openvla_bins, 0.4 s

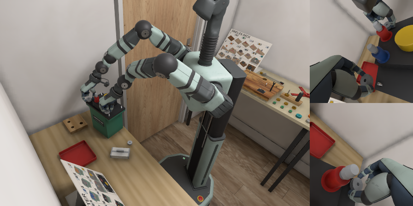R -372 -23 1166, -5 76 65, -90 24 -36, 18, tips 12 18 104, 13 61 106, 5 37 62, -9 34 55. L -247 38 1064, -5 76 65, 98 -10 19, 12, tips 12 -22 105, 13 -57 105, 6 -37 57, -8 -35 50. Base. Camera 974, 6 -76 -65

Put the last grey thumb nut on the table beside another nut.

128 128 128 128 128 128 33 128 130 128 128 125 128 128 128 128 128 128 128 128 128 128 128 128 128 0 128 128 128 128 128 128 128 128 128 128 128 128 128 128 128
